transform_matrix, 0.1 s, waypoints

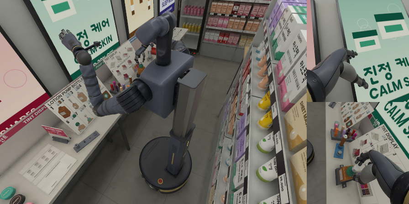R 577 -379 988, -4 5 -100, 41 91 3, 36, tips 15 22 124, 24 72 125, 6 72 125, -10 40 66, -22 39 60. L 611 132 1367, 81 -41 -41, -50 -16 -85, 96, tips 15 12 123, 21 -106 124, 4 -106 125, -13 -107 122, -28 -104 102. Base. Camera -308 520 1731, 44 -53 -72, -79 -62 -3
right matrix: -0.913 0.406 -0.043 0.577 0.404 0.913 0.047 -0.379 0.059 0.025 -0.998 0.988; gripper: 0.036; thumb: 0.015 0.022 0.124; index: 0.024 0.072 0.125; middle: 0.006 0.072 0.125; ring: -0.010 0.040 0.066; little: -0.022 0.039 0.060
left matrix: -0.285 -0.505 0.815 0.611 -0.897 -0.159 -0.412 0.132 0.338 -0.848 -0.407 1.367; gripper: 0.096; thumb: 0.015 0.012 0.123; index: 0.021 -0.106 0.124; middle: 0.004 -0.106 0.125; ring: -0.013 -0.107 0.122; little: -0.028 -0.104 0.102
base: 0.000 0.000 0.000

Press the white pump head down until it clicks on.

right matrix: -0.914 0.406 -0.008 0.578 0.406 0.914 0.005 -0.376 0.010 0.001 -1.000 1.008; gripper: 0.035; index: 0.025 0.072 0.125; little: -0.021 0.039 0.059
left matrix: -0.280 -0.504 0.817 0.611 -0.899 -0.161 -0.408 0.132 0.337 -0.848 -0.408 1.367
base: 0.001 0.000 0.001
